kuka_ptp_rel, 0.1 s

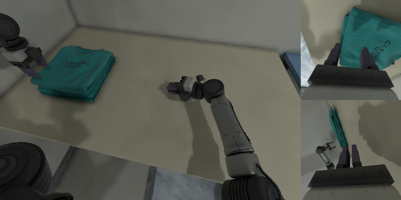R joints 70 -15 -69 43 121 -60 -164, 536 289 61, -32 87 -38, 13 -35 -93, 10. L joints 68 129 -71 108 104 -87 -69, 144 676 141, 0 -1 -100, 76 65 0, 55. Torso joints 178. Base. Head 49 54. Camera 208 54 518, 38 44 -81, 75 -66 0

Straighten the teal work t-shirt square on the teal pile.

R: PTP_REL {A1 -0.06, A2 0.03, A3 0.24, A4 -0.21, A5 0.26, A6 -1.12, A7 -0.57}
R: GRIP(6.8)
L: PTP_REL {A1 0.09, A2 0.30, A3 -0.22, A4 -0.25, A5 0.04, A6 0.02, A7 -0.57}
L: GRIP(69.6)
